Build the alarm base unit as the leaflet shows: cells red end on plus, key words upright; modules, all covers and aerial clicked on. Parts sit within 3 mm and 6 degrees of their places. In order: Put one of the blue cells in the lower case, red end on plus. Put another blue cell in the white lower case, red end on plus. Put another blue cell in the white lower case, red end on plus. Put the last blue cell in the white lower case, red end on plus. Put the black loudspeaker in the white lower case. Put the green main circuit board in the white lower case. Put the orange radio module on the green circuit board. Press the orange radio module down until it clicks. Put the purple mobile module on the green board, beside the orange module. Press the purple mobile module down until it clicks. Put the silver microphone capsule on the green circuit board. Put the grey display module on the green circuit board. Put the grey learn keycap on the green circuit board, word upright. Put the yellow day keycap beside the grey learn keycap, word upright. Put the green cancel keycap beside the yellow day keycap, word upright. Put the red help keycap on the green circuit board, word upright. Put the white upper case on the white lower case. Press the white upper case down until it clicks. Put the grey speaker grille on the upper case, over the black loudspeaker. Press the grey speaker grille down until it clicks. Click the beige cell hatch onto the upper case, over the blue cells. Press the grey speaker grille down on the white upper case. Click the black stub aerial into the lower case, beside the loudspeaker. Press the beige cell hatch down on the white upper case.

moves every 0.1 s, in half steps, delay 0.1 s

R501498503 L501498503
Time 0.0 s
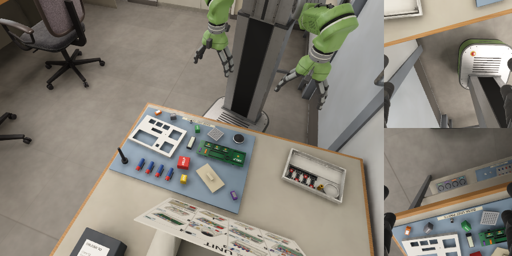C554 R519643437500600500581500441126t518426647i518574647m482574647r482426647e525597512 L590637388500600500419500559126t518574647i518426647m482426647r482574647e604597461

hold
hold
R499500502
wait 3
B502499503
B510495510
B520489521
B530484532
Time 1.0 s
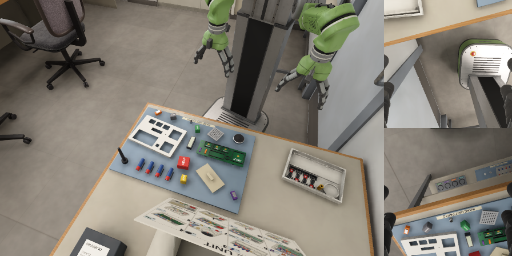C554 R519643436500600500581500442126t518426647i518574647m482574647r482426647e523597510 L591637388500600500419500558126t518574647i518426647m482426647r482574647e603597460

B540480541
B547476548
L493502495 B552474553
B555473556
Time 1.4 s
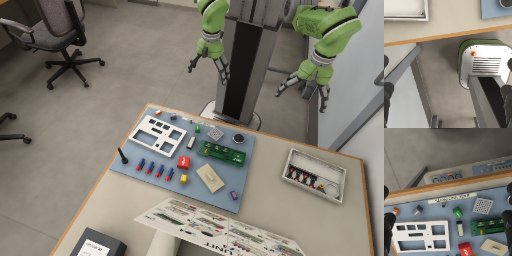C554 R512643421500600500588500452126t518426647i518574647m482574647r482426647e508597495 L589637382500600500412500548126t518574647i518426647m482426647r482574647e593597455

B556473557
B553474556
B549476552
B544479546
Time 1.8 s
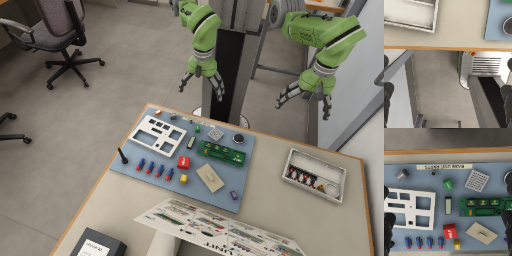C554 R505643397500600500595500468126t518426647i518574647m482574647r482426647e489597471 L588637372500600500405500533126t518574647i518426647m482426647r482574647e580597445

B536482537
B527486528
B516491518
hold
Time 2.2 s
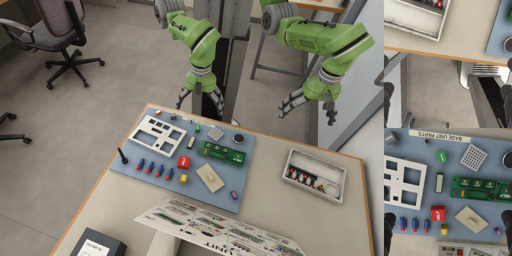C554 R504643381500600501598500479126t518426647i518574647m482574647r482426647e479597452 L588638365500600500402500521126t518574647i518426647m482426647r482574647e572597438

hold
hold
hold
hold
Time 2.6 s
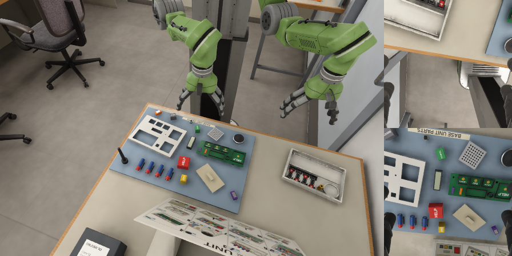C554 R505643381500600500598500480126t518426647i518574647m482574647r482426647e478597451 L590637366500600500402500520126t518574647i518426647m482426647r482574647e571597437

hold
hold
hold
hold
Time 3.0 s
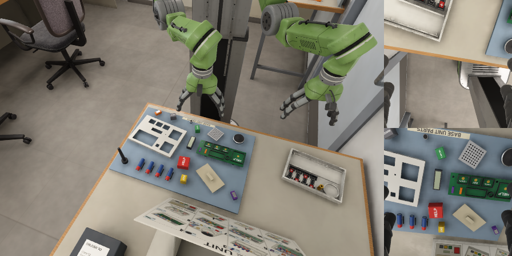C554 R504643380500600500598500480126t518426647i518574647m482574647r482426647e478597450 L589638365500600500402500520126t518574647i518426647m482426647r482574647e572597437

hold
R496498500500502500500 L494496498500506500500t500497500i500504500m500504500r500496500
R491496496 L486496487500514500500t500491500i500509500m500509500r500491500
R482494492500506500500 L476494474500526500500t500488500i500512500m500512500r500488500
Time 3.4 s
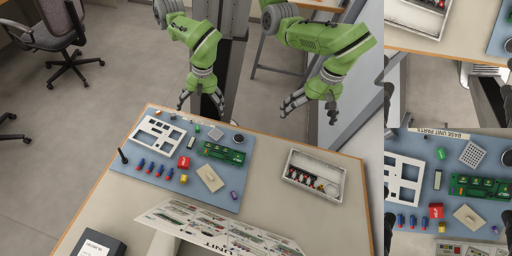C554 R504643380500600500598500480126t518426647i518574647m482574647r482426647e478597450 L589637365500600500402500522126t518573647i518427647m482427647r482573647e572597437

R472492490500510500500 L468490464500538500500t500490500i500511500m500511500r500489500
R462488488500512500500 L456484450500550500500t500493500i500511500m500511500r500489500
R454486485500514500500 L445480441500560500500t500494500i500511500m500511500r500489500
R444482484500518500500 L440480441498566499500t500495500i500511500m500511500r500489500
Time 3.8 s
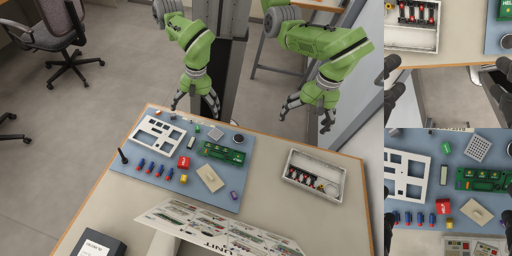C554 R499641377500600500596500473126t518426647i518574647m482574647r482426647e477596449 L582635357500600501412500548102t518560647i518442647m482442647r482558647e572595429

R434480482500522500500 L436482446497568501500t500494500i500511500m500511500r500489500
R423478482499524502500e487496485 L431482459499568502500t500493500i500511500m500511500r500489500
R415478485499526502500 L427484473499564502500t500492500i500511500m500511500r500489500e481488468
R411478490500528500500 L425486487497560501500t500491500i500512500m500512500r500488500e479488484
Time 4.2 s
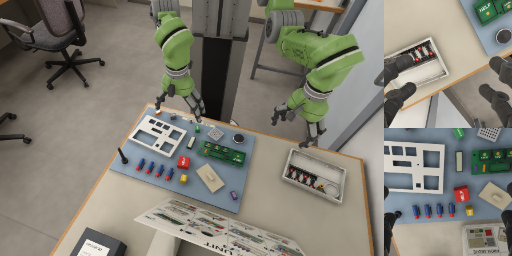C554 R485637373500600500591500459126t518426647i518574647m482574647r482426647e475595447 L568632345500600501447500584081t518552647i518455647m482455647r482545647e569593418

R409478493500528500500e481496483 L422486499497560501500t500491500i500512500m500512500r500488500
R407478499499530502500e479504484 L421488507499558502500t500491500i500505500m500505500r500495500e476492494
R405478502499530502500e480492487 L422490510500556500500t500491500i500504500m500504500r500496500e476488494
R405480507501528503500 L422488510500556500500t500493500
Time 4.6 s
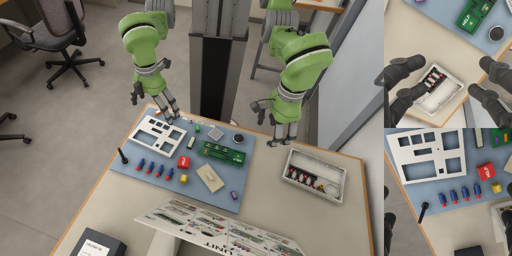C554 R465633371501600500580499440126t518426647i518574647m482574647r482426647e471594444 L551629343500600500489500599057t518541647i518468647m482468647r482532647e564591415

R407484512501528503500 L420490509499558502500t500492499i500515497m500515497r500485497
R407484518499528502500 L420490509501558503500t500498500i500501500m500501500r500499500
R407482523499528502500 L422490510502558501500t500496499i500504499m500504499r500496499
R409484528499528502500 L422490510500556500500t500498500i500494501m500494501r500506501
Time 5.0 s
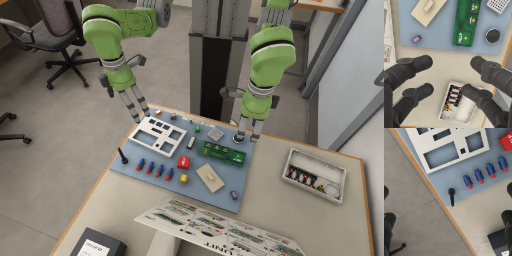C554 R444629373501600500565500424126t518426647i518574647m482574647r482426647e466591443 L534627345500600500533500595040t518532646i518476646m482476646r482524646e558590413

R411486533502528501500 L422490510499556502500
R411486540502528501500 L420490509499558502500
R414486543499528502500 L420490509499558502500
R416490548499528502500 L422488510501556503500
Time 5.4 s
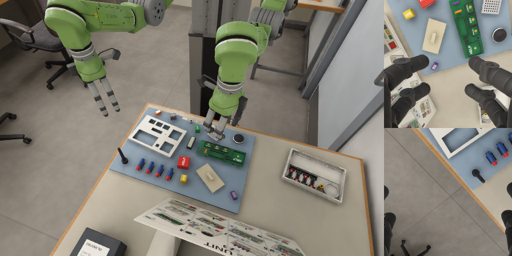C554 R424626380501600500548500412126t518426647i518574647m482574647r482426647e460588443 L516625346501600500570500572043t518530646i518471647m482471647r482529647e550588410

R418490554501530503500 L422488510501558503500
R421490557501530503500 L424490510500558500500
R424492561502528501500 L424490510499556502500
R427492567502528501500 L422488510499556502500
